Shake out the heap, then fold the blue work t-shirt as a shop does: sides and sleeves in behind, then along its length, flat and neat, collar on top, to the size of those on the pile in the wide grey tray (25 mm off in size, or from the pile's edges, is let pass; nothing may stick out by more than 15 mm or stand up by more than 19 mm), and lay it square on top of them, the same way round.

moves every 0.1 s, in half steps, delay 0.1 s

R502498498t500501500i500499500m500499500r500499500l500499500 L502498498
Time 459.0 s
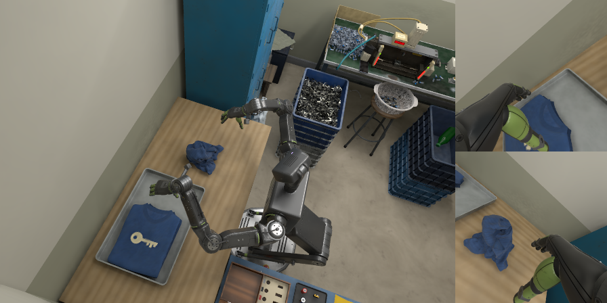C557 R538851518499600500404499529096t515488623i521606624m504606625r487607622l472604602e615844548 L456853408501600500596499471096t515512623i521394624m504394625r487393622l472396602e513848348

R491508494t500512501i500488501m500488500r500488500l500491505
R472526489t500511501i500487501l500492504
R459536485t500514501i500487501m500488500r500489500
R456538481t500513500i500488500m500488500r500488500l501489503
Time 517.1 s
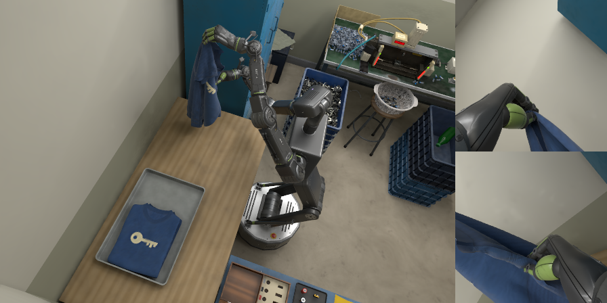C557 R507813557457500410410500543000t516540626i523552626m503547625r488547621l472549609e599869571 L496724537422557524555582483000t513457624i522450626m503449625r488453622l472452609e564759460

hold
hold
hold
hold
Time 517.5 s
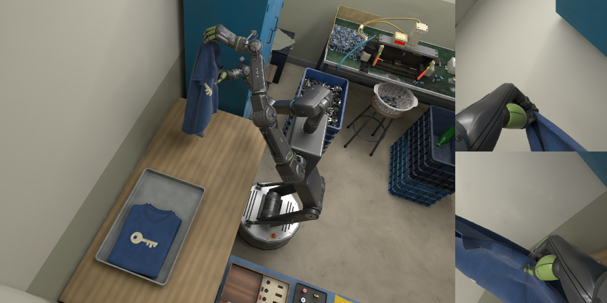C557 R507813559457500410410500543000t516540626i523552626m503547625r488547621l472549609e599869571 L496724539421557524554582483000t513457624i522450626m503449625r488453622l472452609e564759460

hold
R505486503511502502500 L500498478
R508476509519506503500 L495498460500502498500
R509470506523506502500 L491498449
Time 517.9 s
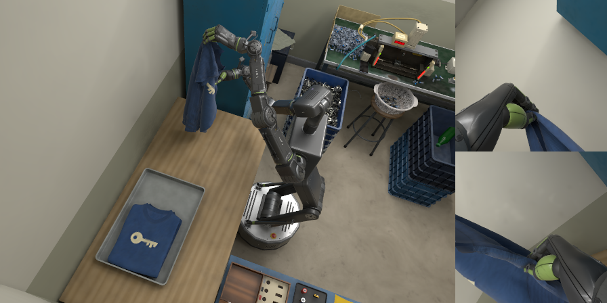C557 R508811560456504410410497544000t516540626i523552626m503547625r488547621l472549609e599867574 L496724536422557524554582483000t513457624i522450626m503449625r488453622l472452609e562758455

R507472503525506502500 L491500449500504498500
R507472505525506502500 L491498451
R510470508523506504500 L491498451500502498500
R509468506523506504500 L494500454500502498500
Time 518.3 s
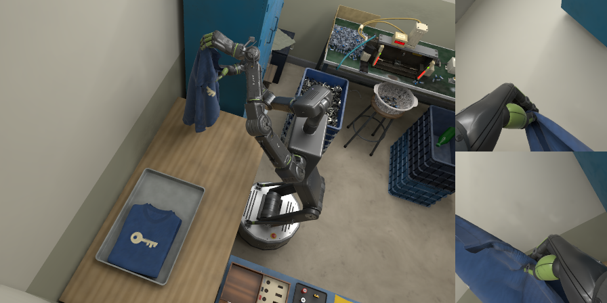C557 R509806561451519415413487547000t516540626i523552626m503547625r488547621l472549609e599861579 L493725526423558526555581481000t513457624i522450626m503449625r488453622l472452609e556758444

R507470505523506502500 L494502454498504498500
R507468505523506502500 L492502455e486502456
R507466503523506504500 L492504453500502498500
R507466503523506504500e490472512 L494502454499502496500
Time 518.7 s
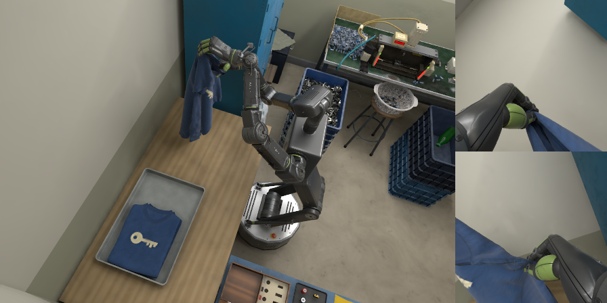C557 R510801563447532421415477548000t516540626i523552626m503547625r488547621l472549609e598855584 L491726517424559527555581479000t513457624i522450626m503449625r488453622l472452609e552759433

R509468503523506504500e488470510 L494504454499502496500
R506466501523506502500 L494504456500502498500
R506464499523506502500 L493506459500504498500
R506462499523506504500 L493508459
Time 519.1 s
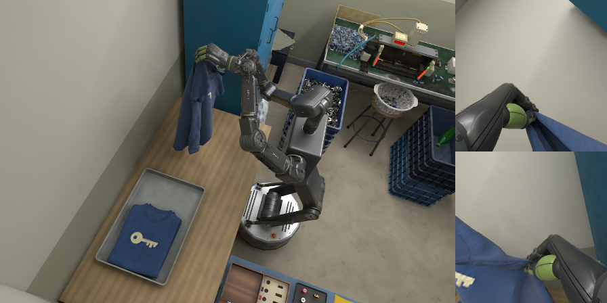C557 R511794565443543430418467547000t516540626i523552626m503547625r488547621l472549609e596848587 L490727508426561528557579478000t513457624i522450626m503449625r488453622l472452609e550760425

R506462499523506504500 L494508456500502498500
R506462499525506502500 L494508456498502498500
R506462499523506502500 L495508458498502498500
R506460497523506504500 L495510460500502498500e496512464
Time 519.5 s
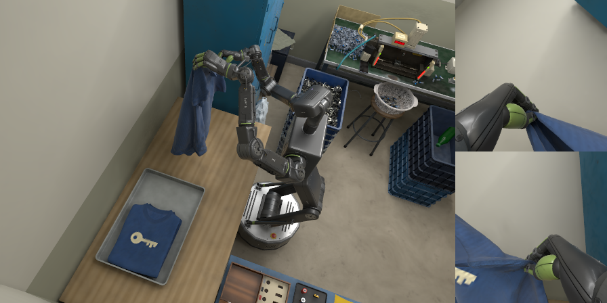C557 R511787565439554442421457543000t516540626i523552626m503547625r488547621l472549609e594840590 L488729500427562529557578476000t513457624i522450626m503449625r488453622l472452609e548763417

R503460495523506504500 L495512462500504498500e496512464
R503460493523506502500 L498510464e494514467
R505460493523504502500 L498512464500502498500e494514469
R505458493523506504500 L496512464500502498500
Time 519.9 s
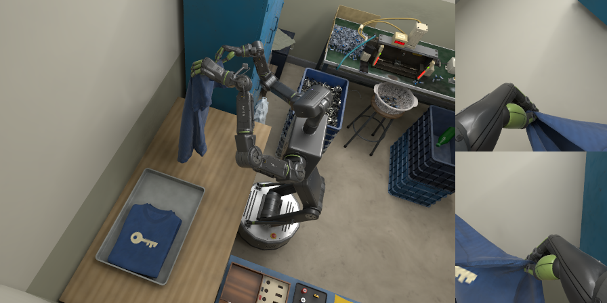C557 R511779565435561454424448539000t515540626i523552626m503547625r488547621l472549609e592831591 L487732493428563530558578475000t513457624i522450626m503448625r488453622l472452609e547766409

R505458493523506504500 L496512464500502498500
R503458491523506504500 L498512466500504498500
R502458489523506504500e482462491 L499516470
R502458487523506502500 L497516470498502498500
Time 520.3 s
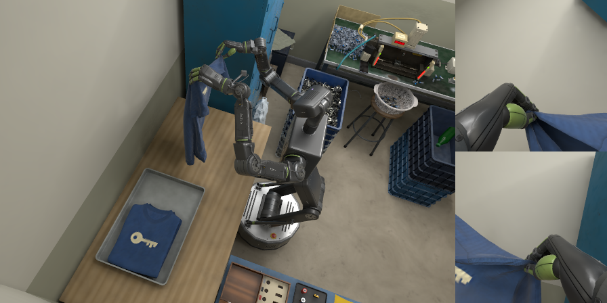C557 R512771565432566468427440532000t515540626i523552626m503547625r488547621l472549609e589822590 L485736486430564532558577474000t513457624i522450626m503448625r488453622l472452609e546770402

R502456487523506502500 L497516470498502498500
R502458487523506504500 L499514470500502498500
R502456487523506504500 L499514472500502498500
R501456486523506504500 L500516476500504498500
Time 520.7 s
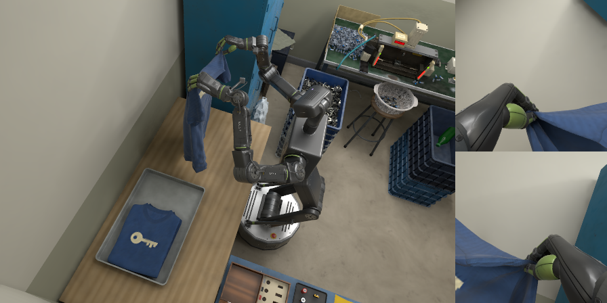C557 R511762563429569483430433525000t515540626i523552626m503547625r488547621l472549609e587813589 L484740480431565532559576472000t513457624i522450626m503448625r488453622l472452609e546773396

R501456484525506504500 L500516478
R499458482523506502500 L502516477500502498500
R501458482523506502500 L500518478498502498500
R501456484523504504500 L500518478498502498500
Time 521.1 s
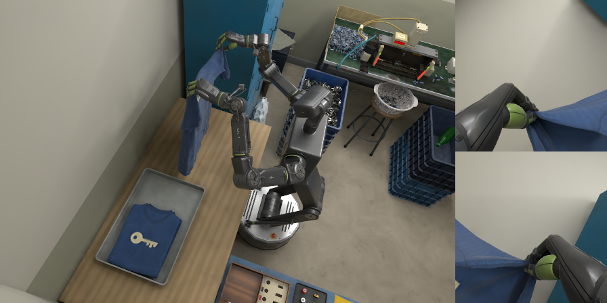C557 R511753560428569499432429515000t515540626i523552626m503547625r488547621l472549609e585803586 L484744475433566534559575471000t513457624i522450626m503448625r488453622l472452609e546777391

R501458484521504504500 L500514480500502498500
R502474489513504502500 L502506487500502498500
hold
L504498501
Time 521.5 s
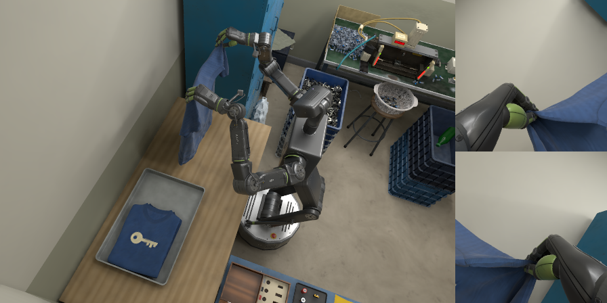C557 R510747558426567510434426508000t515540626i523552626m503547625r488547621l472549609e585798584 L484747471434567534560574469000t513457624i522450626m503448625r488453622l472452609e546779388

R503500504 L504498501
hold
hold
R504498499 L504496499
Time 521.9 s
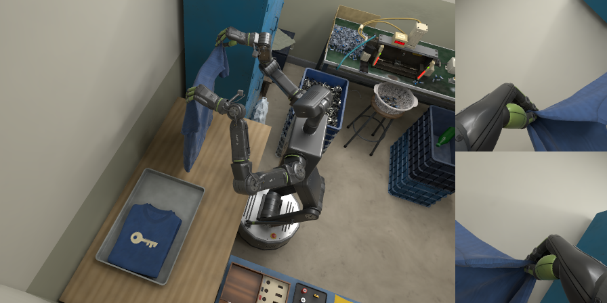C557 R510747558426567509434426509000t515540626i523552626m503547625r488547621l472549609e585798584 L484747472434567534560574469000t513457624i522450626m503448625r488453622l472452609e546779388

R504498501
hold
hold
hold
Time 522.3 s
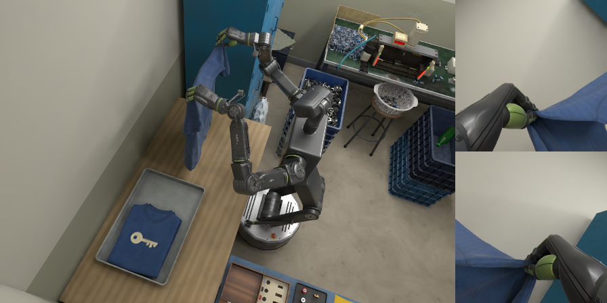C557 R510747558426567509434426509000t515540626i523552626m503547625r488547621l472549609e585798584 L484747472434567534560574469000t513457624i522450626m503448625r488453622l472452609e546779388

R462464513e502460487 L462462513e495478538
R423432524e503424471 L425432526e487462575
R468472514e511462496 L468476514e493486532
R541544491 L541546489e506526454
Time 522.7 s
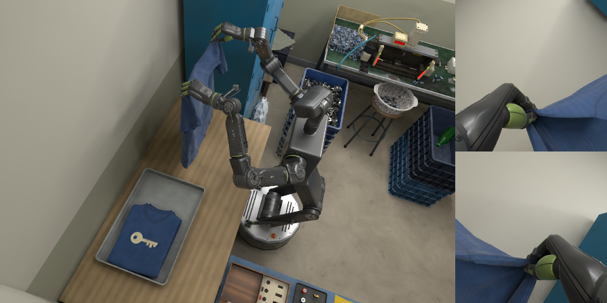C557 R501739561427567509433426509000t515540625i523552626m503547625r488547621l472549609e586789582 L474739475435567534560574469000t513457624i522450626m503448625r488453622l472452609e545774396

R589584474 L586582470e515548416
R602586466 L602588466e520550419
R567554476 L565556478e512532453
R487482504 L487482504e493492516
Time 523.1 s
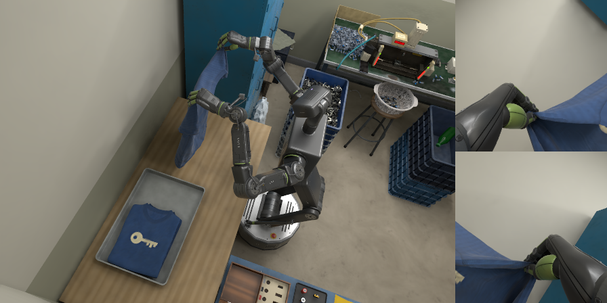C557 R517756556426566510434425508000t515540626i523552626m503547625r488547621l472549609e594802592 L491756469433566534559575470000t513457624i522450626m503448625r488453622l472452609e549783381

R423426526 L425426526e479462565
R404410531 L404410533e481452587
R421420526 L422420528e488458581
R492480503 L494480503
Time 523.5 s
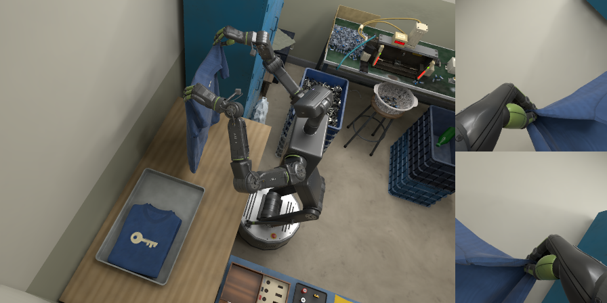C557 R502742561427568509433426509000t515540626i523552626m503547625r488547621l472549609e586789582 L475742474435568534560573469000t513457624i522450626m503448625r488453622l472452609e545774397

R567544478 L567544478
R600580468 L599580464
R600588468 L600588468
R544538486 L544540486
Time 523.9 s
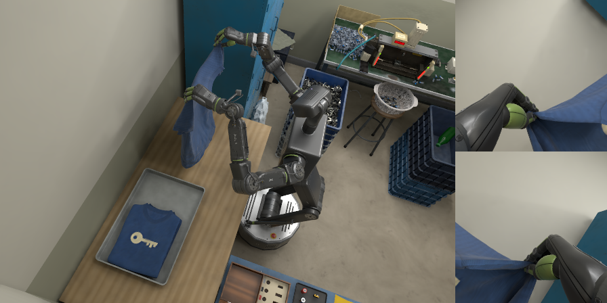C557 R514753557426566510434425508000t515540626i523552626m503547625r488547621l472549609e594800592 L488752470434567534559575470000t513457624i522450626m503448625r488453622l472452609e548783382

R468458512 L468458512e493476532
R440432519 L441432521e491460550
R467464510 L466462512
R498488500
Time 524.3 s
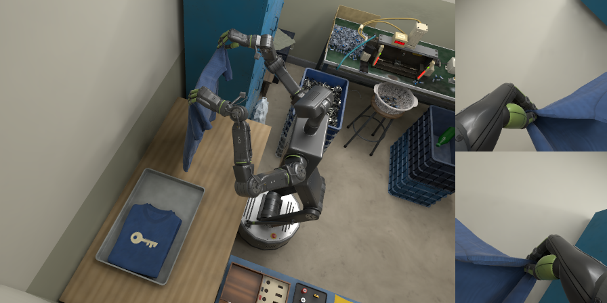C557 R510748559427567509433426509000t515540626i523552626m503547625r488547621l472549609e590795588 L483748472435568534560574469000t513457624i522450626m503448625r488453622l472452609e547778388

hold
hold
hold
hold
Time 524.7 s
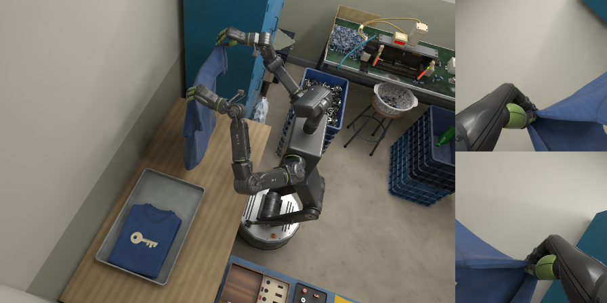C557 R511747558426567509434426508000t515540626i523552626m503547625r488547621l472549609e591794588 L485746472434567534560574469000t513457624i522450626m503448625r488453622l472452609e547778388

L496502503500500500500
hold
R500500500
hold
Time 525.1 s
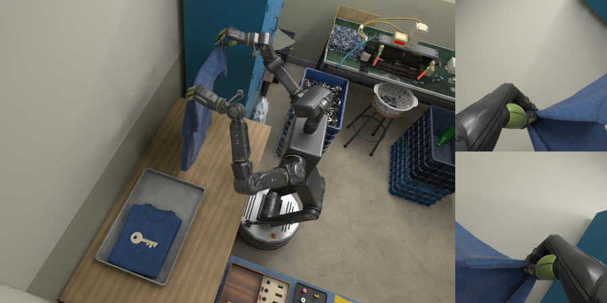C557 R510747559426567509433426509000t515540626i523552626m503547625r488547621l472549609e590795588 L483747472434567534560574469000t513457624i522450626m503448625r488453622l472452609e547778388

R502498500
hold
hold
hold
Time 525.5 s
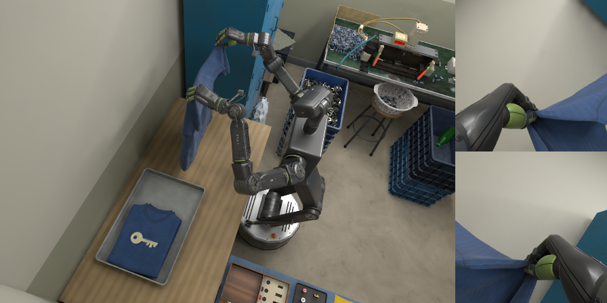C557 R510747559426567509434426509000t515540626i523552626m503547625r488547621l472549609e590795588 L484747472434567534560574470000t513457624i522450626m503448625r488453622l472452609e547778388

hold
hold
hold
hold
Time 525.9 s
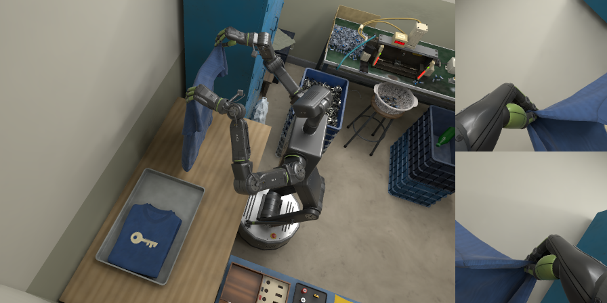C557 R509747559426567509434426509000t515540626i523552626m503547625r488547621l472549609e590795588 L484747472434567534560574470000t513457624i522450626m503448625r488453622l472452609e547778388

hold
hold
hold
hold
